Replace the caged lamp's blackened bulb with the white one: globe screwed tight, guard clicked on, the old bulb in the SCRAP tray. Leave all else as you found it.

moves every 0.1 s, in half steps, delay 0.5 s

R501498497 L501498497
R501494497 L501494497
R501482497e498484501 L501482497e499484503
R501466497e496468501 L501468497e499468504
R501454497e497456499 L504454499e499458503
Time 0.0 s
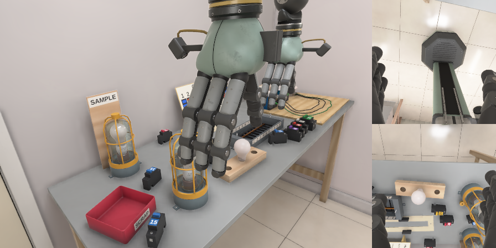C522 R563542399501600500436500423126t500425645i523574647m500574647r477574647e631451420 L516532321500600499564500577126t500576645i523426647m500426647r477426647e494440252

R502448499e499454498 L503448497e503456501
R502450499e499456498 L501450497e503456501
R501458497e496460501 L501458497e499460503
R501460497e496460501 L502460499e498460505
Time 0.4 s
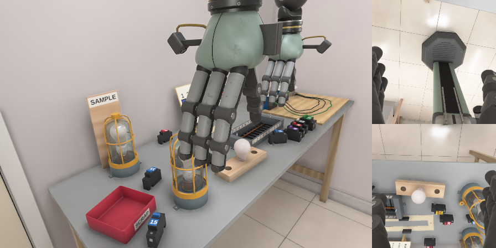C522 R563540399501600499436500423126t500425645i523574647m500574647r477574647e631450420 L515530321500600499564500577126t500576645i523426647m500426647r477426647e494439252

R501456497e496458499 L502458499e499460503
R501458497e497460499 L501458497e499460503
R503460497e496462501 L501460497e499462503
R503470497e495466504 L501470497e496464506
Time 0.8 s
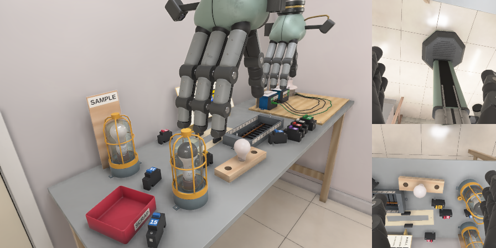C522 R563529399501600499436500423126t500425645i523574647m500574647r477574647e632440420 L516519321500600499564501577126t500576645i523426647m500426647r477426647e494429251

R502484499e493480505 L501486497e494478508
Le498494505
L502500499
R501498497
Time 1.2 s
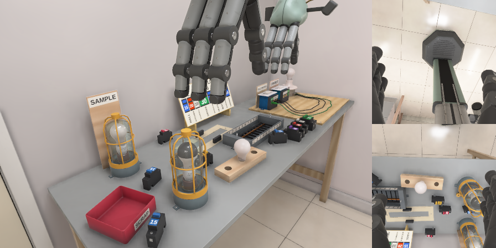C522 R563520399501600499436500423126t500425645i523574647m500574647r477574647e632431420 L516510321500600499564501577126t500576645i523426647m500426647r477426647e494420251

hold
hold
B503497500
B509490500
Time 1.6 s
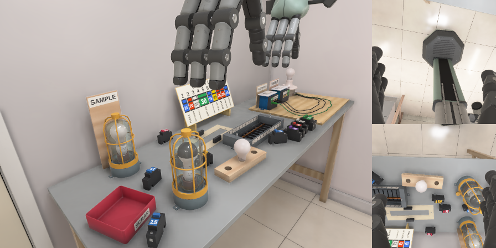C522 R563518399501600499436500423126t500425645i523574647m500574647r477574647e631426421 L515508321500600499564501577126t500576645i523426647m500426647r477426647e493415252

B516481500
B523472500
B529465500
B534459501
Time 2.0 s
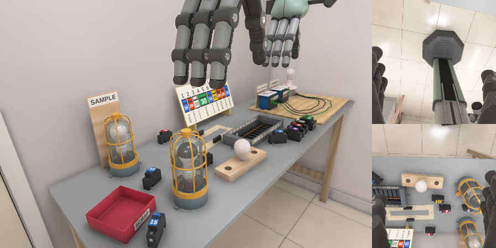C522 R563518399501600500436500423126t500425645i523574647m500574647r477574647e631426421 L516507321500600499564501577126t500576645i523426647m500426647r477426647e494415252

B538454501
B540452501
B542450500
B542450500
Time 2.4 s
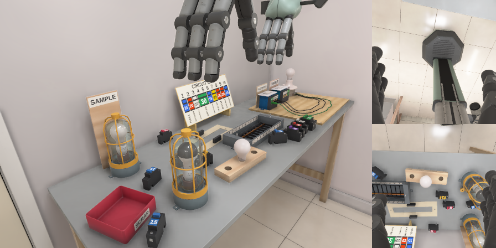C522 R563517411501600500436501423126t500425645i523574647m500574647r477574647e631427430 L515508332500600500564500577126t500576645i523426647m500426647r477426647e493415262

B541451500
B539454501
B536458501
B531463500
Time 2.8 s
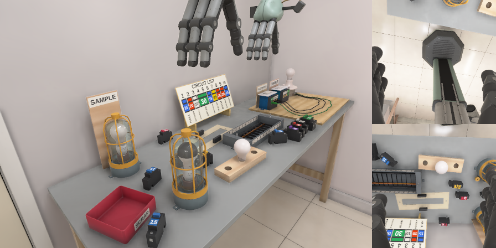C522 R563518438501600499436500423126t500425645i523574647m500574647r477574647e631426456 L515508360500600499564501577126t500576645i523426647m500426647r477426647e493415287

B524470500
B518478500
B512486500
hold
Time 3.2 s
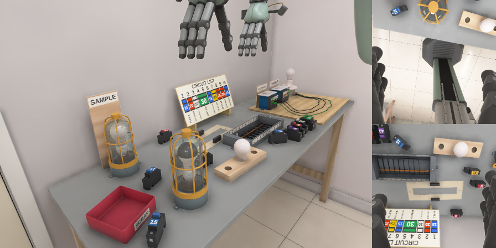C522 R562518466501600499436500423126t500425645i523574647m500574647r477574647e630426484 L515508387500600499564501577126t500576645i523426647m500426647r477426647e493415314

hold
hold
hold
hold
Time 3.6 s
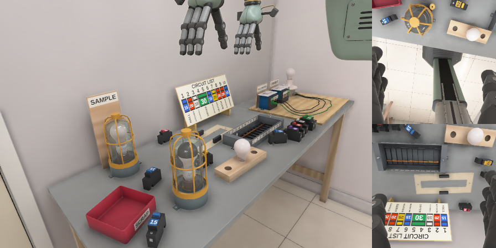C522 R562518482501600499436500423126t500425645i523574647m500574647r477574647e630426501 L515507403500600499564501577126t500576645i523426647m500426647r477426647e493415332

hold
hold
hold
hold
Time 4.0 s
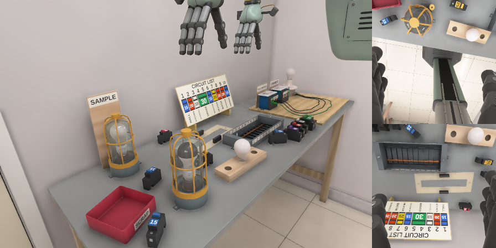C522 R562517481501600500436500423126t500425645i523574647m500574647r477574647e630426503 L515507402500600500564500577126t500576645i523426647m500426647r477426647e493415333

hold
Li500498499r500498499
Li500491496r500491496
Li500483491r500483491
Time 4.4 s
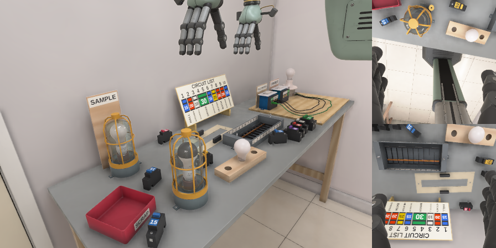C522 R562518482501600499436500423126t500425645i523574647m500574647r477574647e630426503 L515508404500600499564501577126t500576645i523426647m500426647r477426647e493415334

Li500481489r500481489
Li500481487r500481487
Li500486490r500486490
Li500492494r500492494
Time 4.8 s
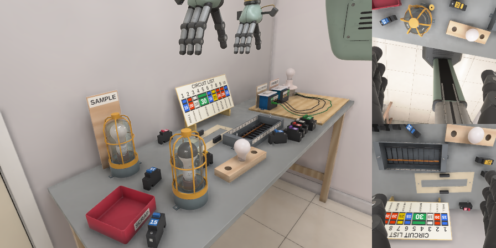C522 R562517482501600500436500423126t500425645i523574647m500574647r477574647e630426503 L515507403500600499564500577126t500576645i523425646m500426647r477425646e493415334

hold
hold
Ri500502499r500502499
Ri500510496r500510496
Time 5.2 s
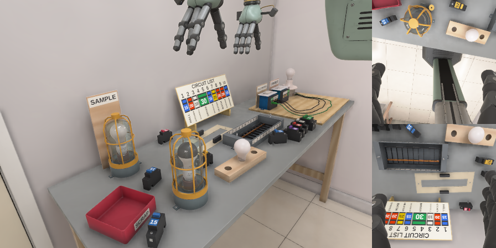C522 R562518482501600499436500423126t500425645i523574647m500574647r477574647e630426503 L515507403500600499564501577126t500576645i523403633m500426647r477403633e493415334

Ri500517491r500517491
Ri500515492r500515492
Ri500516490r500516490
Ri500515489r500515489
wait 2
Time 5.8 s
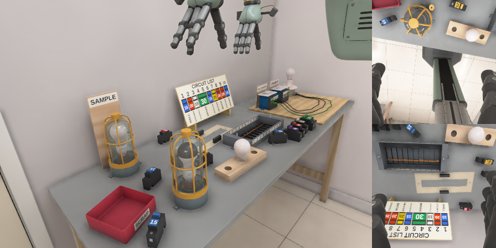C522 R562518482501600499436500423126t500425645i523577646m500574647r477577646e630426503 L515507403500600499564501577126t500576645i523398629m500426647r477398629e493415334

Ri500503497r500503497
L499504498500502500500t500497500m500504500
L495512498500506500500t500493500m500507500
Ri500503497r500503497 L490524495500512500500t500490500m500509500
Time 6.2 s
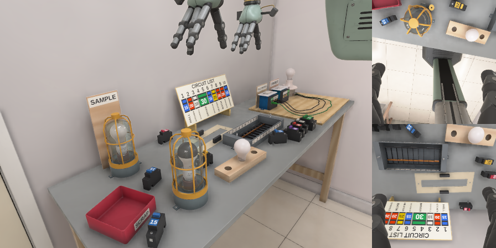C522 R562518482501600499436500423126t500424645i523598633m500574647r477598633e630426503 L515507403500600499564501577126t500576645i523398629m500426647r477398629e493415334

L480540492500518500500t500489500m500510500
L476550492500522500500t500491500m500510500
L474554492500524500500t500492500m500511500
L471556491501524502500t500494500m500511500
L471556491501524502500t500494499m500511499e483526506
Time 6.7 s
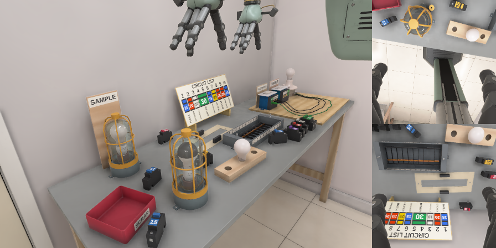C522 R562517482501600499436500423126t500424645i523600631m500574647r477600631e630426503 L514509403500600499565501576124t500572645i523398629m500430647r477398629e492416334

L473556490501524502500t500494499m500511500e485524505
L475554490501526502500t500493499m500511500
L474556492500526500500t500492499m500511500
L472556493500524500500t500491500m500511500e473550503
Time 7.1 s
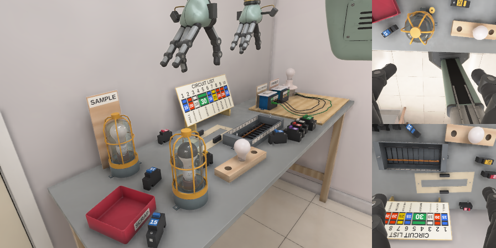C522 R562518482501600499436500423126t500424645i523600631m500574647r477600631e630426503 L509519402501600499576500565100t500561646i523398629m500443647r477398629e488421335

L471554491501524502500t500491500m500505500e474554499
L475554490501524502500t500491500m500504500
L480544492500520500500t500491500
L487528494500514500500t500491500e489526500
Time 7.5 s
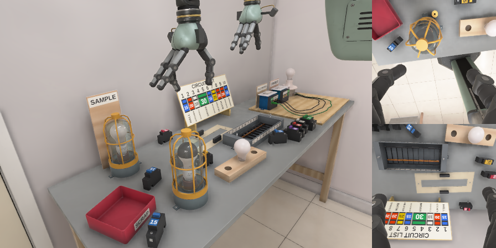C522 R562518482501600500436500423126t500424645i523600631m500574647r477600631e630427503 L502532401500600499587501549080t500554645i523398629m500456647r477398629e485427336

L494514496501506502500t500497500m500507499e492518496
Lt500488498i500503502m500521495r500503502e496510499
Lt500498500i500500499m500499500r500500499
Lt500498500i500499499r500499499
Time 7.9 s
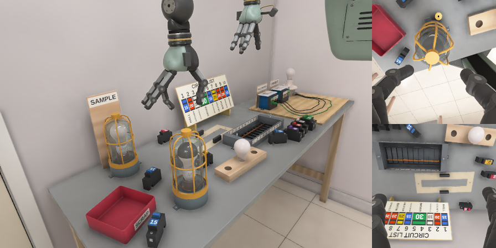C522 R562518482501600499436500423126t500424645i523600631m500574647r477600631e630426503 L496544399500600499595501532062t500544645i523398629m500465647r477398629e480437337

hold
hold
L502498499
L504496499
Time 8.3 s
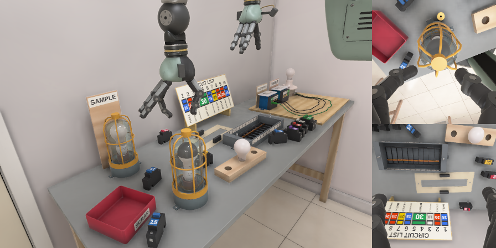C522 R562517482501600500436500423126t500424645i523600631m500574647r477600631e630426503 L494549399499600499597501525045t500537645i523399630m500474645r477399630e479441336

hold
hold
hold
L505508496m500501500
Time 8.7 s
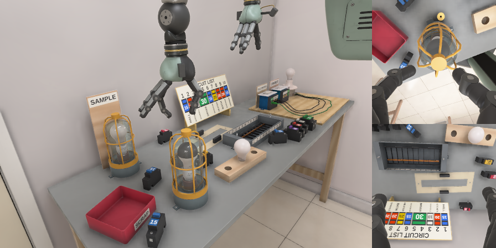C522 R562518482501600499436500423126t500424645i523600631m500574647r477600631e630426503 L494549399499600499597501525049t500534645i523397629m500467646r477397629e478441336

L510520492t500495500i500502501m500508499r500502501
L513536489t500499500i500499500m500501500r500499500
L514548486t500496499i500499500m500506499r500499500e485550501
L511548490t500485497i500502502m500520495r500502502
L506540494t500498501i500500501m500502501r500500501
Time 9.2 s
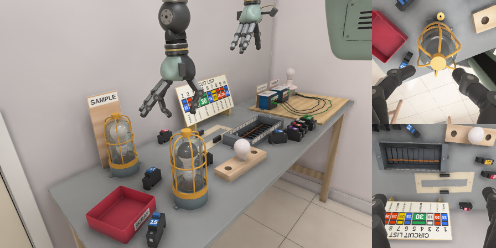C522 R562518482501600500436500423126t500424645i523600631m500574647r477600631e630426503 L494548399499600499597501525050t500534645i523397629m500467646r477397629e479441336

L503526497t500497501m500500502
L505514496t500498502
L504506499m500499501
Lt500495500i500499499r500499499
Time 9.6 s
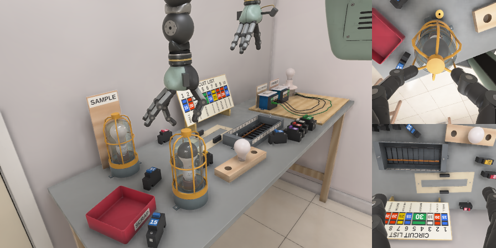C522 R562518482501600499436500423126t500424645i523600631m500574647r477600631e630426503 L497556397499600499597501525043t500532644i523397629m500471646r477397629e477447337

Lt500494500
Lt500494500
Lt500492497i500501501m500513496r500501501
L501496497t500481492i500504504m500529488r500504504
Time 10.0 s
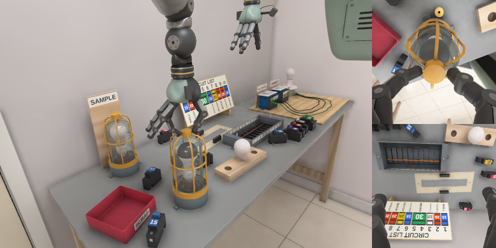C522 R562518482501600500436500423126t500424645i523600631m500574647r477600631e630426503 L497562396499600499597501526032t500526645i523399630m500476647r477399630e476452338

L499492498t500472485i500506505m500542476r500506505
L499484498t500469483i500506505m500545472r500506505
L501474497i500506505m500544473r500506505
L504458499500494500500i500506505r500506505
L504438499500484500500t500473487i500507505m500541477r500507505
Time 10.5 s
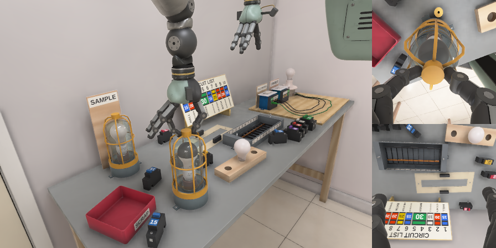C522 R562517482501600499436500423126t500424645i523600631m500574647r477600631e630426503 L498562397499600499597501525025t500521645i523398630m500478646r477398630e475452338

L502420499500476500500t500471485m500544473
L502408499500470500500
L503400501502468499500i500504502r500504502e519448476
L504400499499468498500i500504502r500504502e522444479
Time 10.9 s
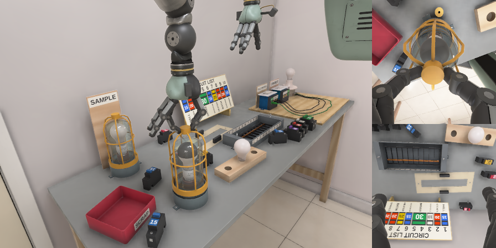C522 R562518482501600499436500423126t500424645i523600631m500574647r477600631e630426503 L497559396499600499597501526022t500519644i523405635m500479646r477405635e476451337

L502402499499468498500i500504503r500504502e528436484
L503408501500470500500i500505503r500505503e529442485
L502426499500476500500i500503501r500505502e526454491
L502450499500484500500i500499499r500504502e522462496
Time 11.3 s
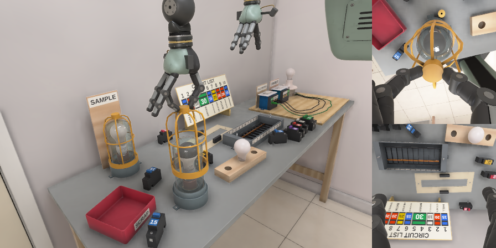C522 R562517482501600499436500423126t500424645i523600631m500574647r477600631e630426503 L497541396499600499590501544022t500519644i523411640m500479646r477411640e478443332

L502472499500490500500i500500499e515472501
Li500503501r500503501e508488504
hold
Rr500503497 Li500504502m500544472
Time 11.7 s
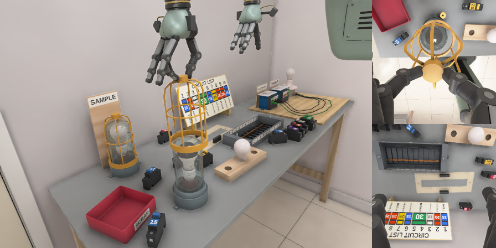C522 R562518482501600499436500423126t500424645i523601631m500574647r477601631e630426503 L497521396500600500577501564022t500519644i523417643m500479646r477417643e484430327

Ri500503497
L501494504
L498490511500498500500
L489486529500496500500
